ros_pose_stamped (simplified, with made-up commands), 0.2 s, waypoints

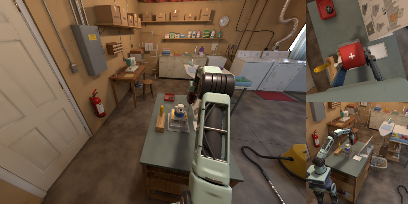R 691 -283 270, 32 -10 -94, -30 -95 0, 41. Base. Camera 9 124 741, 82 -10 -56, -12 -99 0
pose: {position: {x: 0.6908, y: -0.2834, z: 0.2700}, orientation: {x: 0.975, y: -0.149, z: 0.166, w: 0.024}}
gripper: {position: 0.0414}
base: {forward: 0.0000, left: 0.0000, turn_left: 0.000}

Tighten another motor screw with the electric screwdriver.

pose: {position: {x: 0.7313, y: -0.2736, z: 0.2603}, orientation: {x: 0.973, y: -0.149, z: 0.175, w: 0.029}}
gripper: {position: 0.0317}
base: {forward: 0.0001, left: 0.0002, turn_left: 0.000}
